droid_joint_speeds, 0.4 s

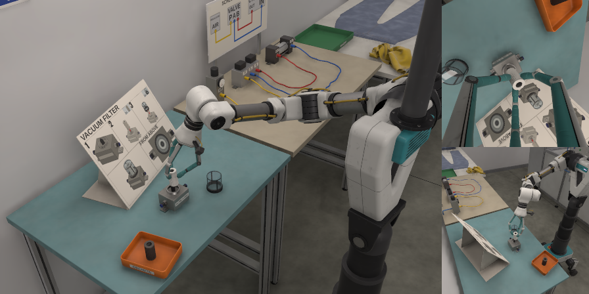R joints 62 8 -71 92 50 -86 33, 624 157 127, 27 25 -93, 70 61 37, 25, tips 0 -18 197, 18 9 199, -17 9 199. Torso joints 477. Camera -332 882 1079, 58 -57 -58, -72 -70 -3

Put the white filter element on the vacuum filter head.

[0.00, 0.00, 0.00, -0.01, 0.00, 0.00, -0.01, 0.94, 0.000, 0.000, 0.000, -0.002, 0.003, 0.000, 0.000, 0.000, 0.000, 0.000]
